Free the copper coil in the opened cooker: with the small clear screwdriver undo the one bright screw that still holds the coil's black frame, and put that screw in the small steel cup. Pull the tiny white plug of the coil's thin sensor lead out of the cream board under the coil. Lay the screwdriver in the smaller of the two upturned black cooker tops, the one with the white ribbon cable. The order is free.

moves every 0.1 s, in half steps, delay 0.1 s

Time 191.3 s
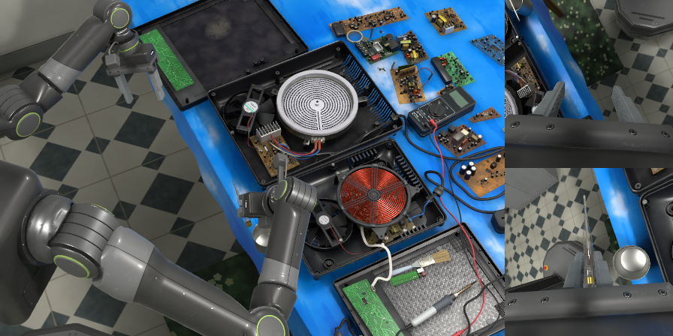C556 R485888487450581530586547517014e493852402 L435871545529588461406534508061e369840515

R434470572486508522500 L521494476459480474487
R434468572484508521500 L521496476458482475500
R434468572484508521500 L523496477458482475489
R436470573486508522500 L523496477463482475500
R437470571487508520500 L524498475468484479500
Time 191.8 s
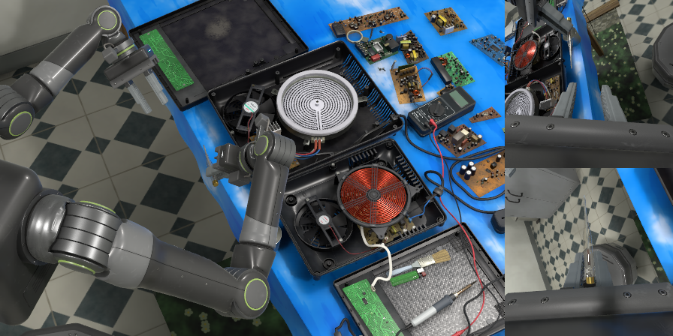C556 R468880507435573523575566502014e484863430 L442870540555558440418551475030e364844516

R443472562488506519500 L528510466480490487500
R452476551489504515500 L535518460
R468482534493504510500 L538524458
R480488520497504507500 L535524459
R490494509498502504500 L525518467
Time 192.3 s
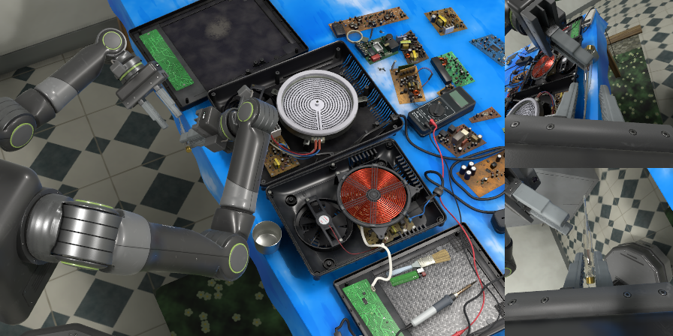C556 R456875521427565520565575492014e477864444 L451874532563545437424554463030e367847511

R495496502 L513510480
L505502489
L498500495
hold
hold
